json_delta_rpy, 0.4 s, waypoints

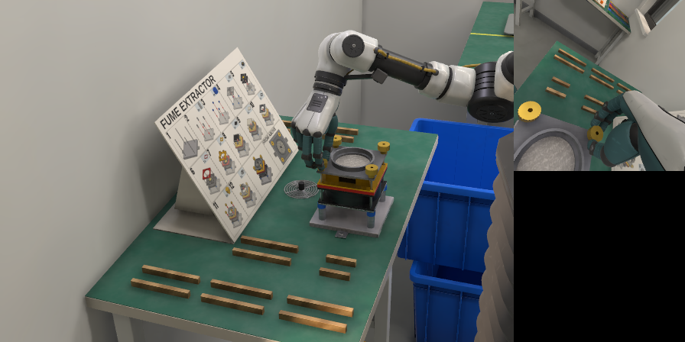R 447 -308 155, -1 0 -100, 46 89 -1, 18, tips 15 29 124, 24 61 126, 7 62 125, -10 40 62, -21 40 56. Base. Camera 373 991 893, 14 -85 -50, -99 -12 -6

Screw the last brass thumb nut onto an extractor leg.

{"arm": {"position": {"x": 0.0, "y": 0.8, "z": 0.0}, "rotation": {"roll": 0.2, "pitch": -0.3, "yaw": -48.2}, "grip": 0.02, "thumb": {"thumb_x": 1.5, "thumb_y": 13.2, "thumb_z": -2.7}, "index": {"index_x": -1.0, "index_y": -6.1, "index_z": -1.9}, "middle": {"middle_x": -1.1, "middle_y": -7.7, "middle_z": -2.8}, "ring": {"ring_x": 0.1, "ring_y": 0.8, "ring_z": -4.6}, "little": {"little_x": -0.3, "little_y": 0.8, "little_z": -3.1}}, "base": {"forward": 0.2, "left": 0.0, "turn_left": 0.0}}
